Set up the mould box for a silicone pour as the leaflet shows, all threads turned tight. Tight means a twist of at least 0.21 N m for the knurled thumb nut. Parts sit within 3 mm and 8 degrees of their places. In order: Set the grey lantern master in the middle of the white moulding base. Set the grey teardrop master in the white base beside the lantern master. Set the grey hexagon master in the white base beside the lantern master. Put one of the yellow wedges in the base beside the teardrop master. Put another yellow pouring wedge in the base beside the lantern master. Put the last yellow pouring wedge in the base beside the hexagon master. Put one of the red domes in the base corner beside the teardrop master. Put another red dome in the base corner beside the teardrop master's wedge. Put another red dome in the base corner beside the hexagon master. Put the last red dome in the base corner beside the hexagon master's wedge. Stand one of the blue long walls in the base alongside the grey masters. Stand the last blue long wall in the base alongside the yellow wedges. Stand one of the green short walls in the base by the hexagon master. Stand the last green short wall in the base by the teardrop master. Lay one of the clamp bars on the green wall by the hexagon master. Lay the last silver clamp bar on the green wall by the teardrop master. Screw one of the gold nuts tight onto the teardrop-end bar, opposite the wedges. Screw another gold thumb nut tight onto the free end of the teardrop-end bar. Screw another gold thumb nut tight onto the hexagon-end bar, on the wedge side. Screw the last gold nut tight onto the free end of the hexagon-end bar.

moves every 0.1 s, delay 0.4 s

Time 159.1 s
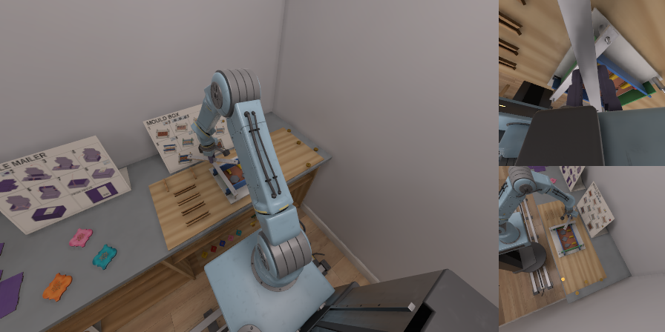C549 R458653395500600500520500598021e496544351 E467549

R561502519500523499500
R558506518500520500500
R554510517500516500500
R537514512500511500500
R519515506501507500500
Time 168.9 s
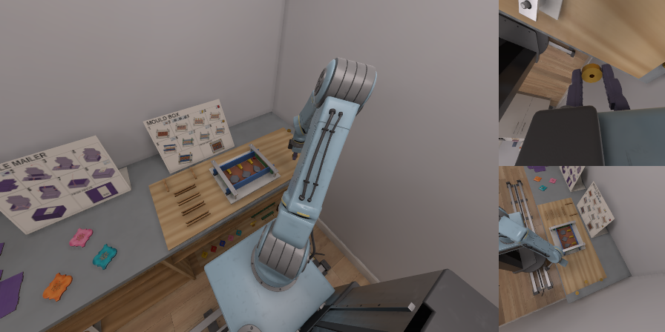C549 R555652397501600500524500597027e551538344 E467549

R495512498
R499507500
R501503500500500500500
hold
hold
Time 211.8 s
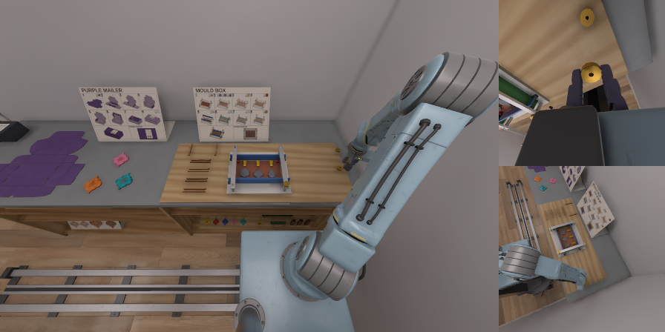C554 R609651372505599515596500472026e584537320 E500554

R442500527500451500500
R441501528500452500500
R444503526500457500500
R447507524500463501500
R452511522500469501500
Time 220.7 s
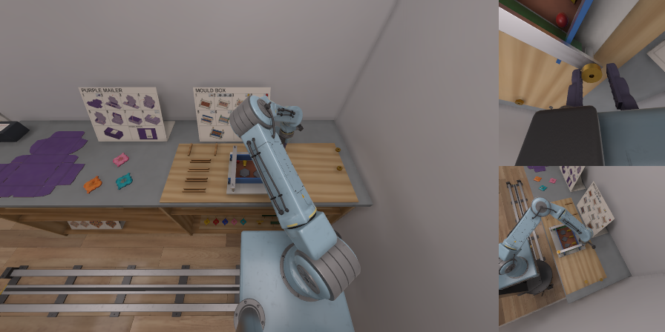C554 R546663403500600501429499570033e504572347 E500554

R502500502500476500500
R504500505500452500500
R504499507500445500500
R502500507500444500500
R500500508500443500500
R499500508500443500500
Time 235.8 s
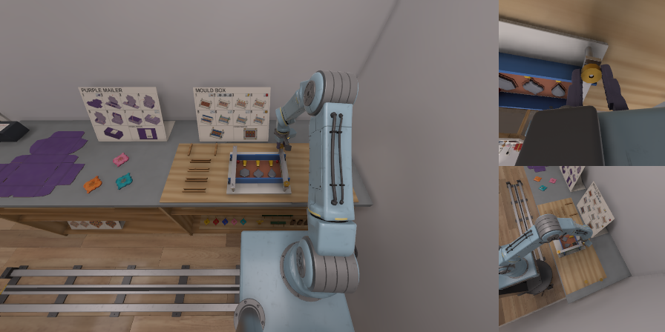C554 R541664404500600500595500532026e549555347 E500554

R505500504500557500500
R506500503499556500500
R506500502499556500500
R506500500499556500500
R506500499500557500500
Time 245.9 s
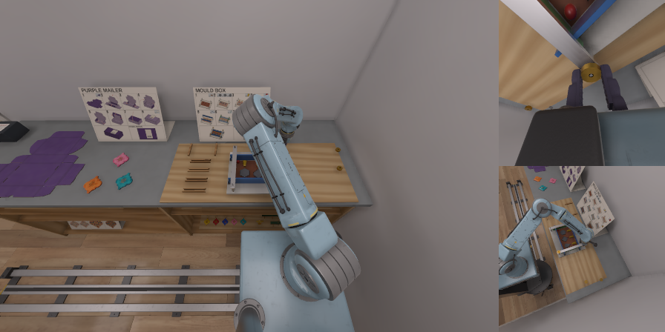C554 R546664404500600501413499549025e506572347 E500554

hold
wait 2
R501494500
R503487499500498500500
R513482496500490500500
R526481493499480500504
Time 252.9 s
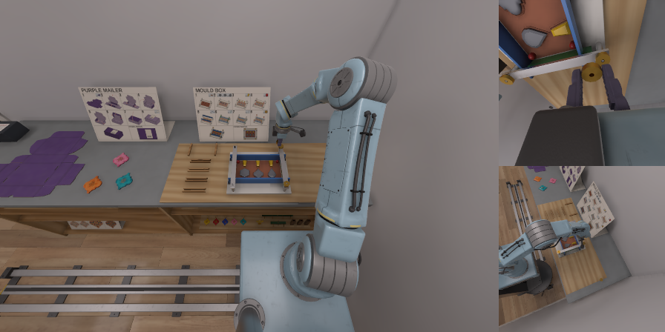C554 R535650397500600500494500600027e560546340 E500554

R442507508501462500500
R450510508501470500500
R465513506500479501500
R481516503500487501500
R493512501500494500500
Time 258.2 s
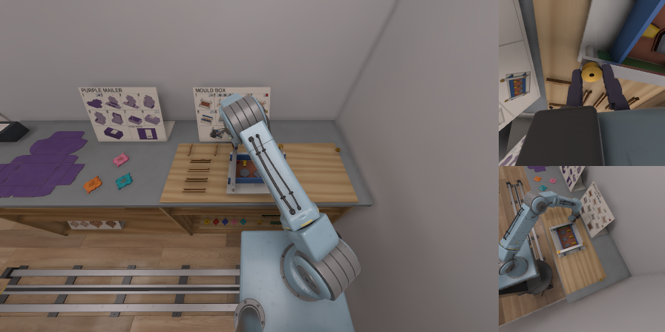C554 R480663408499600501535501407027e498569341 E500554

R505500495500557500500
R504501494500556500500
R502501494499557500500
R501500494499550500500
R500500495500538500500
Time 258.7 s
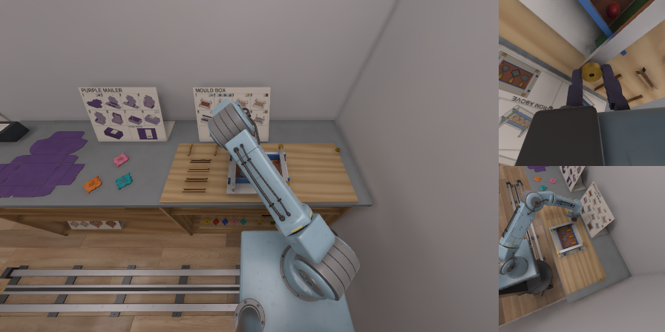C554 R484663408500600501434500425027e490572337 E500554

R499500497500523500510
R499500498500510500506
hold
hold
R500501499
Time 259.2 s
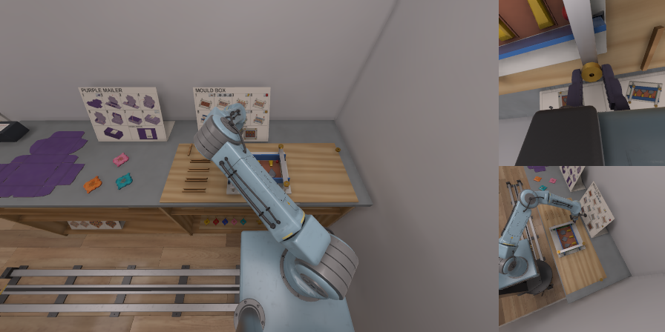C554 R485663405500600501400500509027e481577332 E500554

hold
R501501499
hold
hold
hold
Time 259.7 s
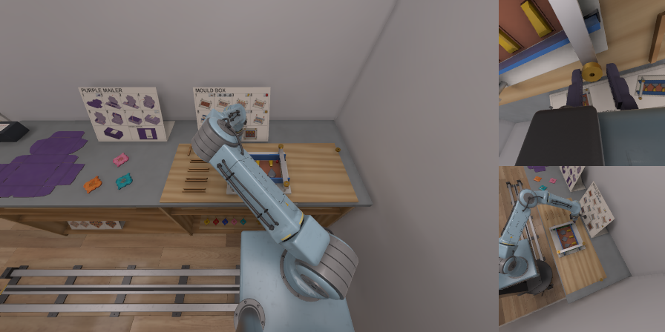C554 R485663405500600501402500518033e480577331 E500554

hold
hold
R501500500
hold
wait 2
R500500503500477500500
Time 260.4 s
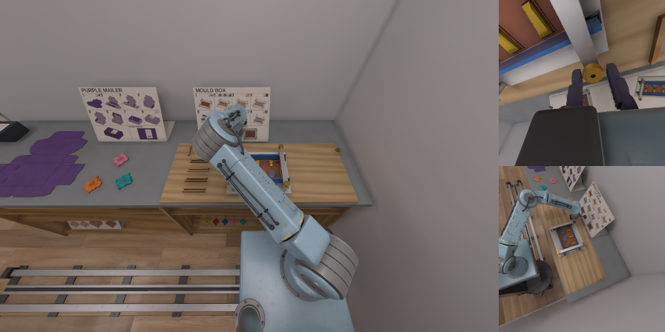C554 R486663405500600501401499517033e480577331 E500554

R500500506500454500500
R500499508500447500500
R497500507500446500500
R496500506500447500500
R495500505500446500500
R494499504500447500500
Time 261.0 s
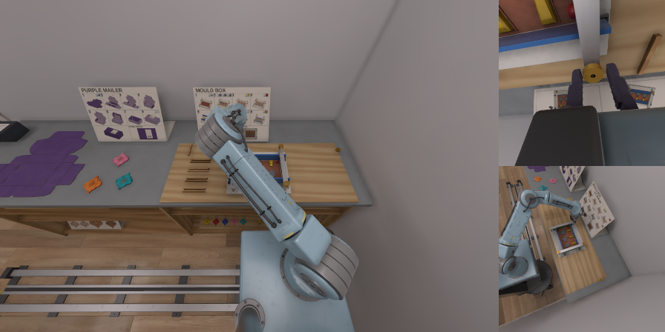C554 R486663406500600501401500484033e484575333 E500554

R493500502499446500500
R493500501499447500500
R493500500500447500500
R493500498500446500500
R493500497500446500500
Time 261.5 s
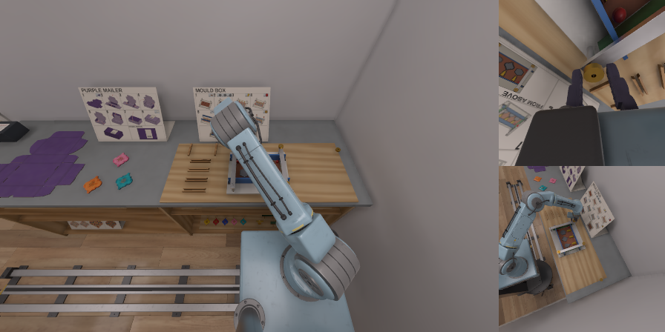C554 R484663409500600501463501407033e493571339 E500554

R494500496500446500500
R495499494500446500500
R497499493500447500500
R498500493500446500500
R499500493500446500500
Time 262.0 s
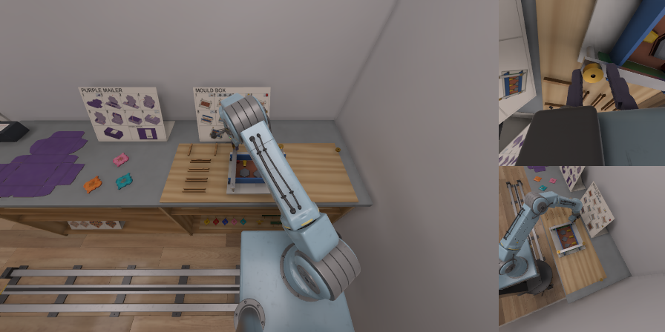C554 R480663408500600500551500414033e500569343 E500554

R501500493500448500500
R503500493500447500500
R504500493499447500500
R504500494500446500500
R506500496500447500500
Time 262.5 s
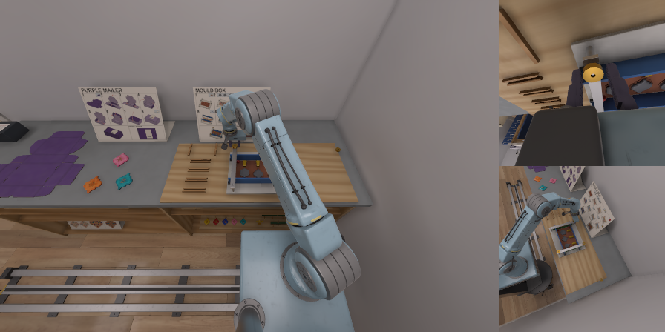C554 R478663405500600500600500509033e508565345 E500554

R507500497500446500500
R507500499500449500500
R505500501500459500500
R503500503500470501500
R502500503500484501500
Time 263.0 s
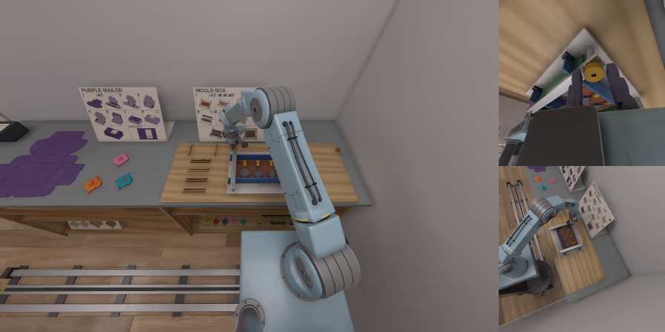C554 R480663402500600500553500585033e518563348 E500554

R501500501500496500487
hold
hold
R500500501500500500500
hold
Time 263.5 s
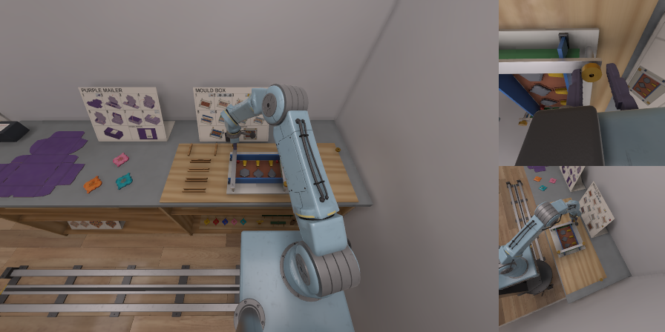C554 R483663402499600500478500598033e525564351 E500554

hold
R500500500500500500490
hold
hold
hold
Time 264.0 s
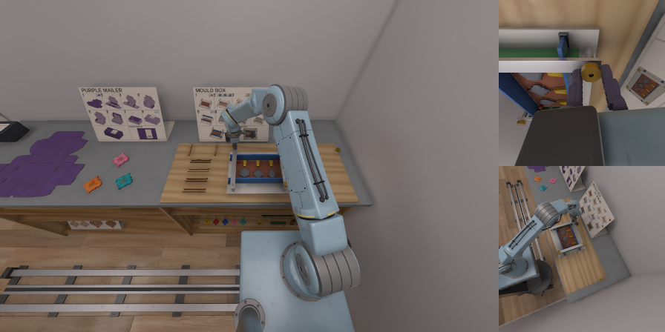C554 R483663402500600500478500597025e525564351 E500554

hold
R498501500500523500500
R496501500500546500500
R495501501500554500500
R495501502500554500500
R495501503500555500500
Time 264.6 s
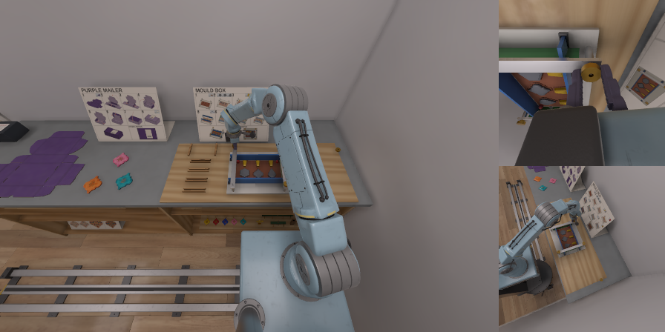C554 R483663402500600500478500597025e525564351 E500554

R496501504500555500500
R497501505500554500500
R498501505499553500500
R499501506499553500500
R500501506500554500500
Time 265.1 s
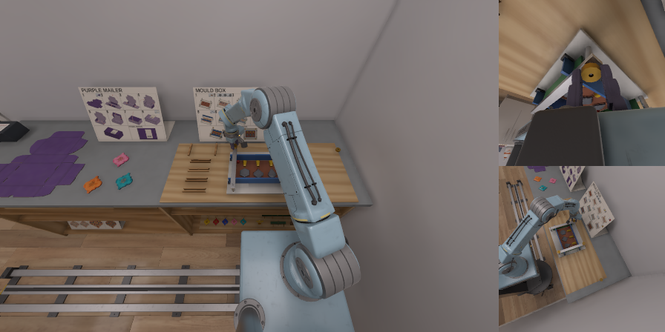C554 R480663403499600500558500581025e516564347 E500554

R502501506500554500500
R503501505500553500500
R504501505500554500500
R505501504500554500500
R505501503500553500500
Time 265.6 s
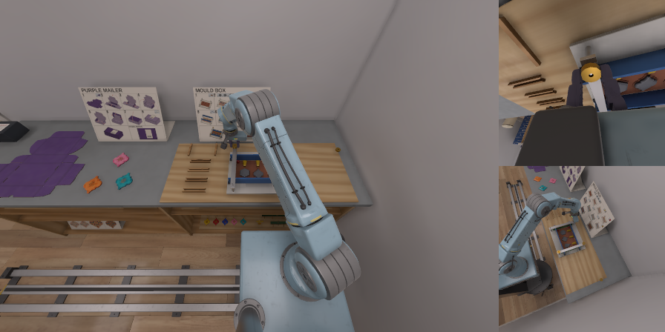C554 R479663406500600500598501482025e506566344 E500554

R506501502499554500500
R506501501500554500500
R506501499500554500500
R506501498499553500500
R505501497499554500500
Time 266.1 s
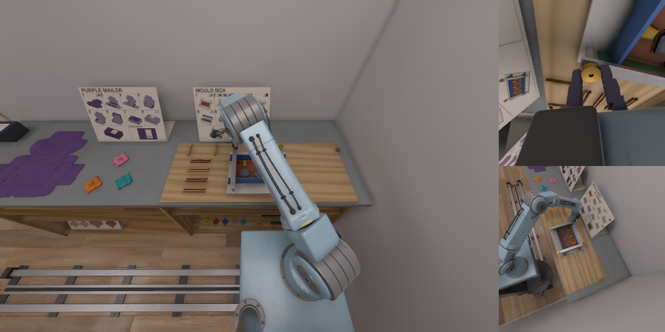C554 R481663408499600501537501407025e499569341 E500554

R505501496500554500500
R504501495500554500500
R503501495499554500500
R502501494500552500500
R501501495500542500500
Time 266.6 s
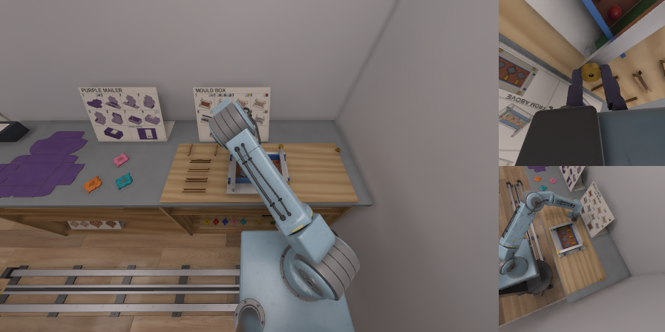C554 R484663408499600501439500420025e490572337 E500554

R500501497500529500510
R500501498500515499508
R500500499500505499500
hold
hold
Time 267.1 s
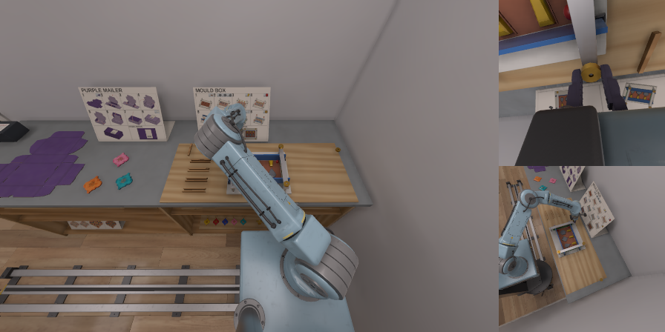C554 R485663405499600501400499503025e482576332 E500554

R501500500
R502500500
R502500500
hold
hold
R500500503500476501500
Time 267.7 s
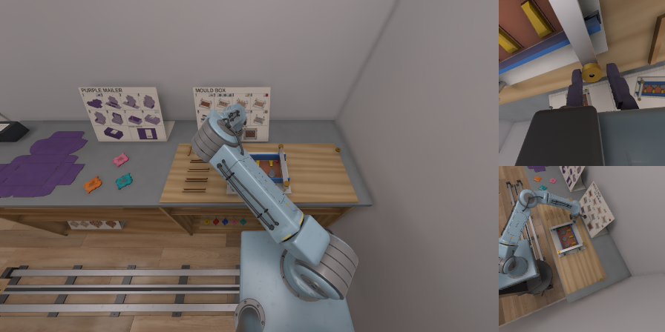C554 R485663405500600501401500517033e480577331 E500554

R500501506500451501500
R500500508500443500500
R497500507500443500500
R495500507500441500500
R494500505500442500500
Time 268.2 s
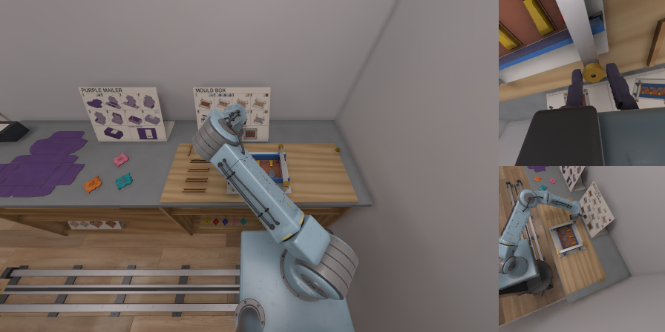C554 R486663405500600501400500502033e482576332 E500554

R492499503500443500500
R492500502500443500500
R492500501500442500500
R493500499500442500500
R493500496500443500500
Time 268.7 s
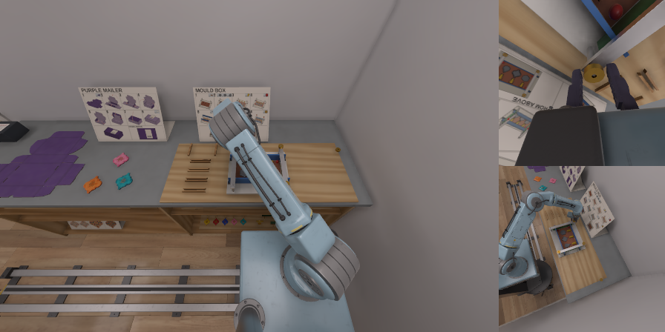C554 R484663408500600501444500417033e492571339 E500554

R494500495500442500500
R495500494500441500500
R497500493500443500500
R498500492500443500500
R499500492500442500500
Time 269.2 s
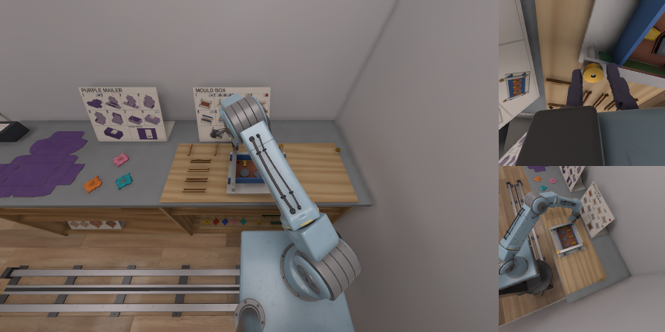C554 R480663409500600501547501412033e500569343 E500554

R501500492500442500500
R503500493500443500500
R505500494500443500500
R506500495500442500500
R507500496500442500500
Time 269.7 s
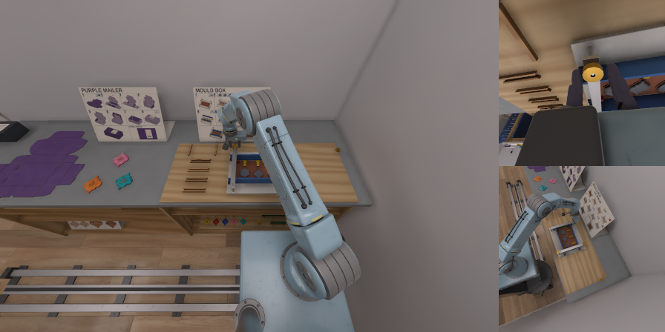C554 R478663405499600500599501514033e509565345 E500554

R507500498500443500500
R508500499500444500500
R507500501500446500500
R505500503500456500500
R502500504500469501500
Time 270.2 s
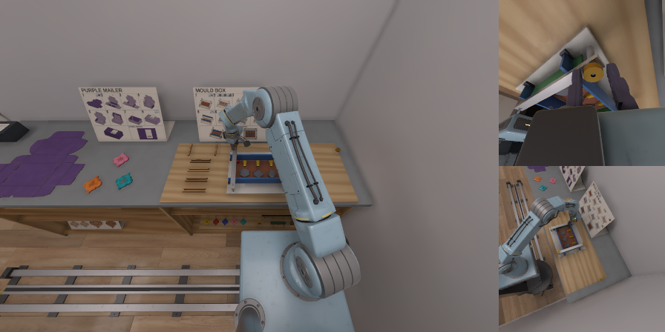C554 R481663401500600500532500595033e520563349 E500554

R501500503500482501500
R501500501500494500486
R500500501
hold
hold
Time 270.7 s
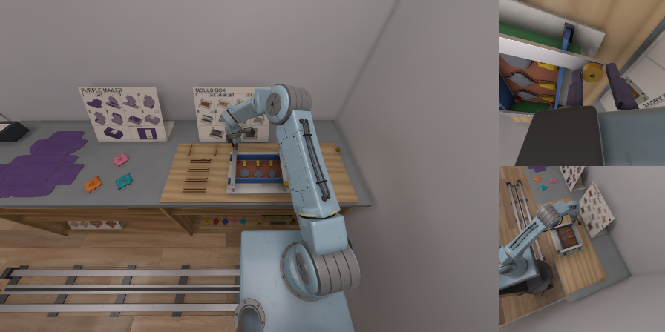C554 R484663402500600500447500585033e528565352 E500554

hold
hold
R498500499500523500490
R496500498500545500500
R495500499500553500500
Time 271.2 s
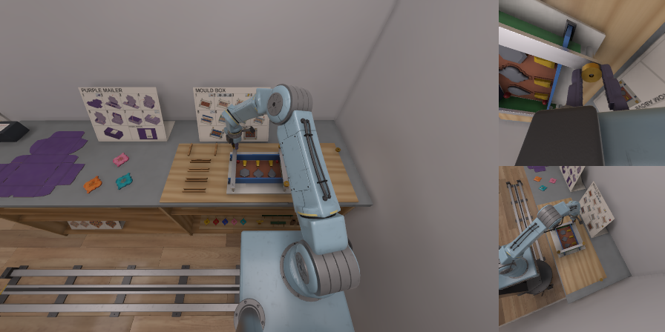C554 R484663402500600500442500581026e529566352 E500554

R494500500500554500500
R494500501500555499500
R495500503500557499500
R495500504500558500500
R496500505500559500500
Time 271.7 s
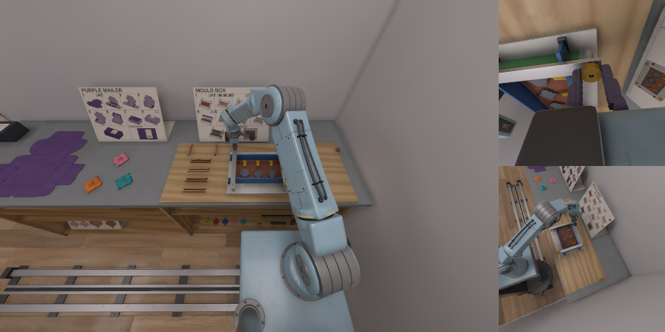C554 R482663402499600500503500600026e524564350 E500554

R497500506500558500500
R499500506500559500500
R500500507500559500500
R502500506500558500500
R503500506500557499500
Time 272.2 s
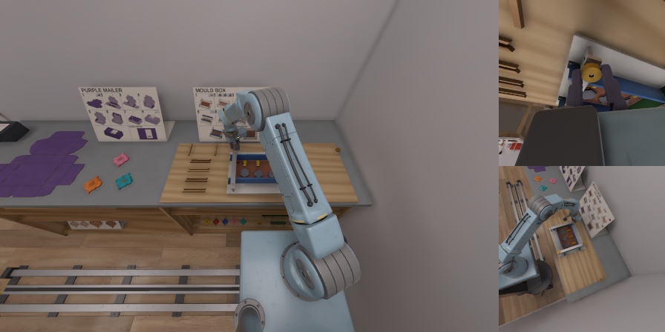C554 R479663403499600500584500554026e513564346 E500554

R504500505499557499500
R505500504499559500500
R506500503500558500500
R507500502500559500500
R506501500500557500500
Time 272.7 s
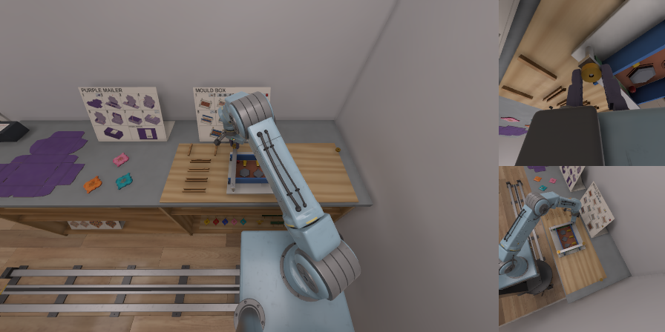C554 R479663407500600501580500440026e504567343 E500554

R506500499500557499500
R506500498500558499500
R506501497500558500500
R505501495500558500500
R504501495500559500500
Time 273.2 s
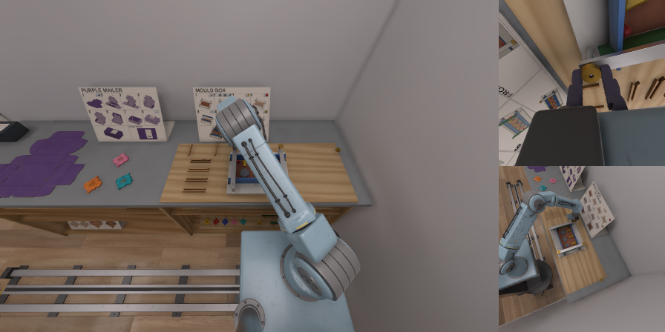C554 R483663408499600500482500402025e495570340 E500554

R502501494500557500500
R501500495500549500500
R500500496500536499510
R500500498500520500508
R500501499500507500500
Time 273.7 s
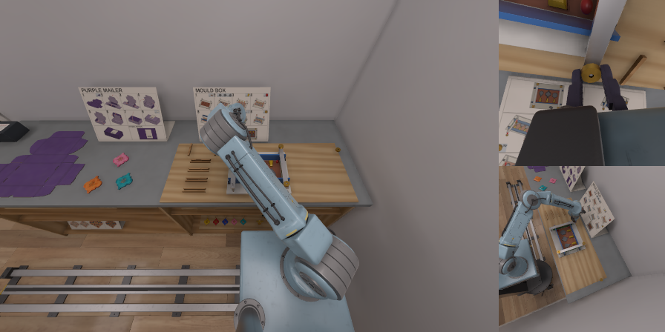C554 R485663406499600500404499471025e486574335 E500554

hold
hold
R501500500
R502500500
R502500500
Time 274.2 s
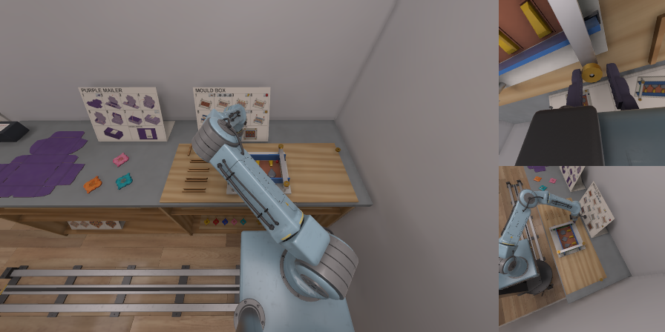C554 R485663405499600501402499517033e480578332 E500554

hold
hold
R501500503500477500500
R500500506500455500500
R499499507500447500500
R497500506500446500500
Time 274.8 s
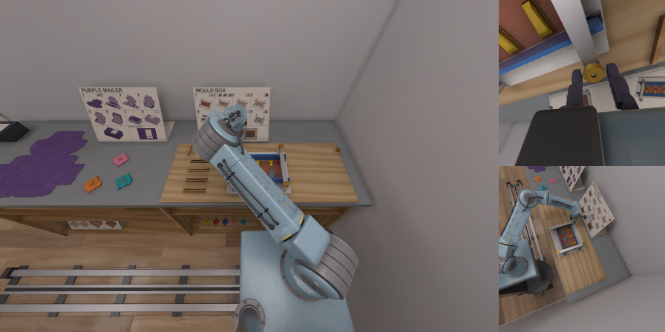C554 R486663405500600501401499517033e480577332 E500554

R496499507500445500500
R495500506500446500500
R494499504500447500500
R494500502500447500500
R493500501499446500500
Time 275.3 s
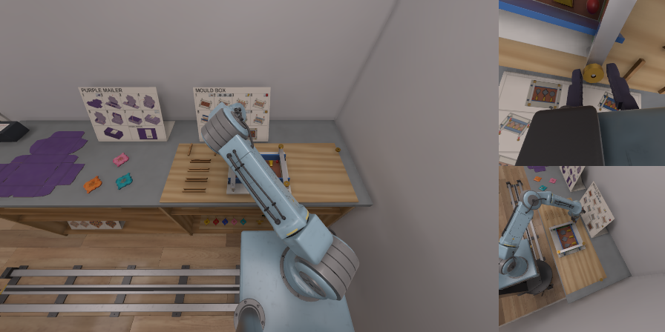C554 R485663407500600501416500445033e488573336 E500554

R492500500499446500500
R493500498500446500500
R494500496500447500500
R494500495500447500500
R495500495500446500500
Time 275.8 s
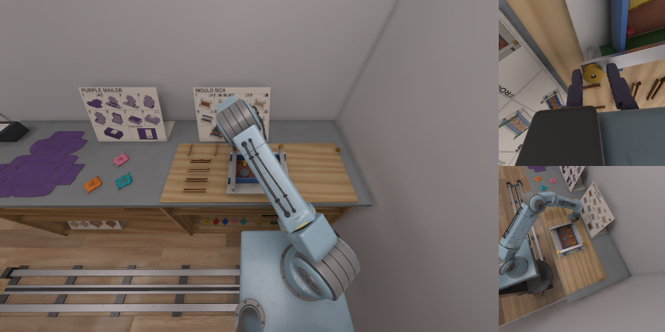C554 R482663409500600500503500400033e496570341 E500554

R497499494500447500500
R498500493500446500500
R499500492500446500500
R501500492500446500500
R503500493500446500500
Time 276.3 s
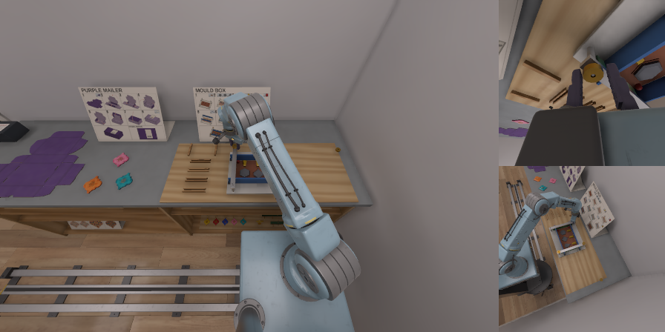C554 R479663407500600500587500451033e503567344 E500554

R504500494500447500500
R505500495500447500500
R506500496500449500500
R505500499500457500500
R504500501500470500500
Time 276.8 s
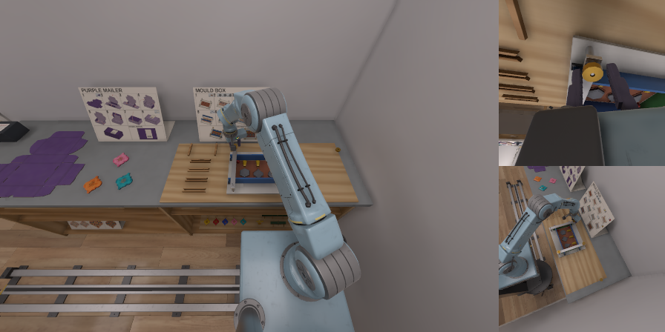C554 R479663403500600500587500549033e512564346 E500554

R502500501500484500500
R502500501500495500486
hold
hold
hold
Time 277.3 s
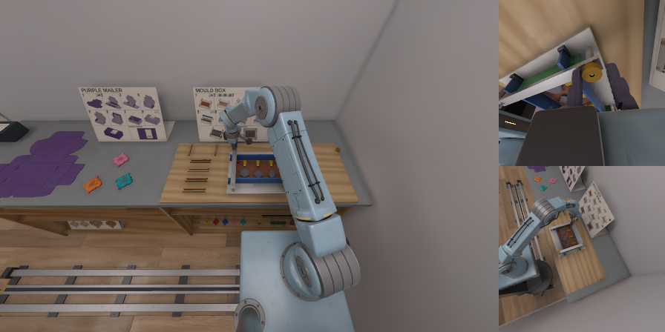C554 R481663402500600500521500598033e521564349 E500554

hold
hold
R501500501500501500490
hold
hold
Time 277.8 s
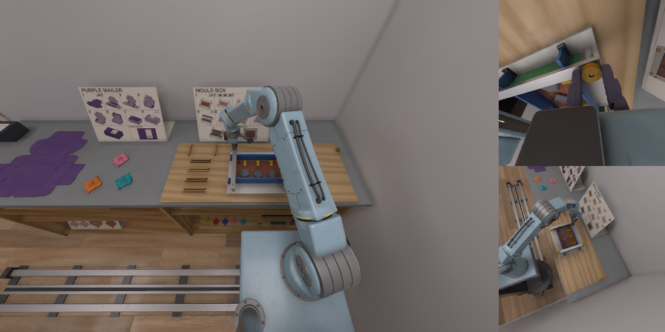C554 R482663402500600500516500599026e521564349 E500554

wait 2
R498500501500524500500
R496500502500547500500
R496500504500555500500
R497500504499554500500
R498500505499555500500
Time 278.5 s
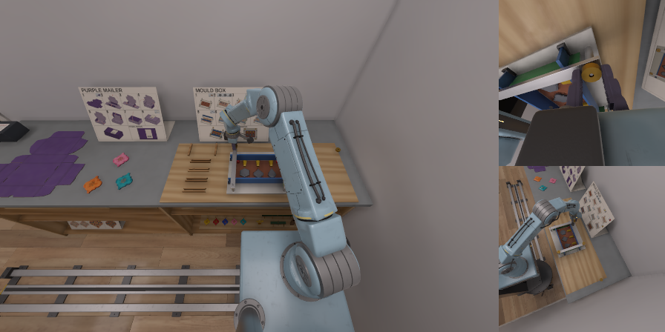C554 R481663402500600500520500598026e521564349 E500554

R499501506500554499500
R500501506500555499500
R501501506500554500500
R502501506500554500500
R503501505499555499500
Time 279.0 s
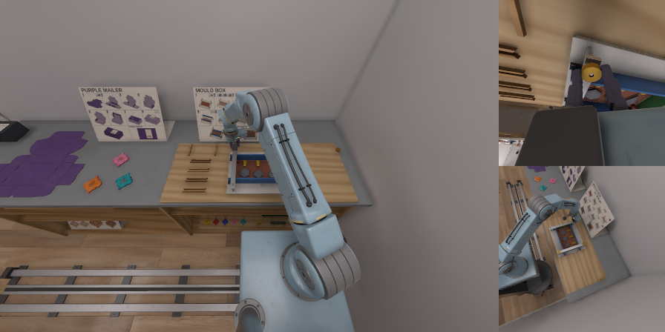C554 R479663404499600500594501534026e512564346 E500554

R505501505499555499500
R505501504500554500500
R506501502500553500500
R506501501500554499500
R507501500500554499500
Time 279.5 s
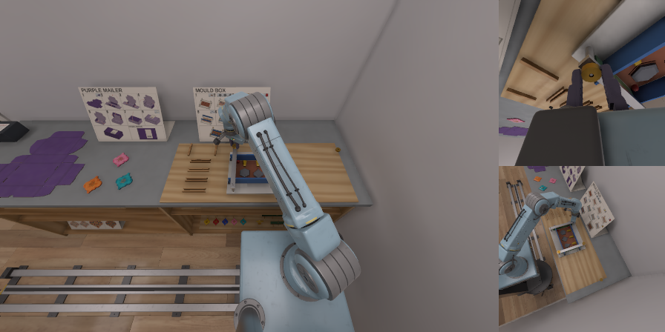C554 R480663407500600500577500437026e503567343 E500554

R506501499500554500500
R506501498500554500500
R506501497500553500500
R505501496500554500500
R504501495499554500500
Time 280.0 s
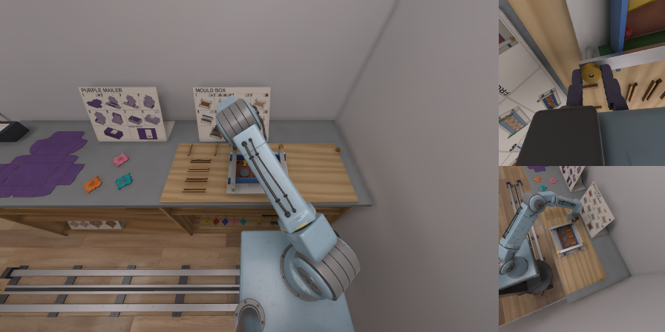C554 R482663408500600501486500401026e495570340 E500554

R503501495499553500500
R502501494500552499500
R501500495500543499500
R500500497500531499510
R500500498500516500507
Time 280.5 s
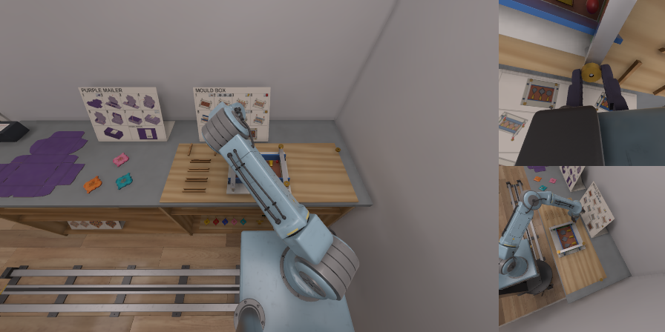C554 R485663407499600500413499451026e487574336 E500554

hold
hold
R500500500500500499500
R501500500
R502500500
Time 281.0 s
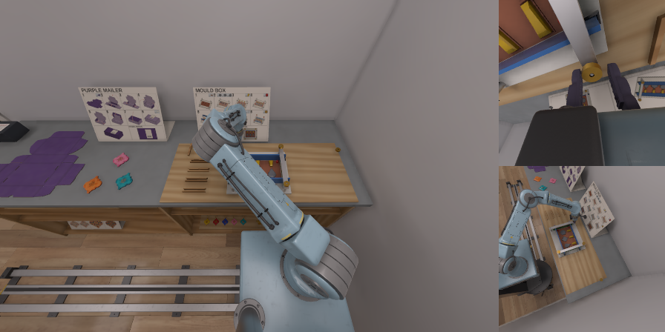C554 R485663405499600500401499517033e480578332 E500554

R503500500
hold
hold
hold
R500500503500477500500
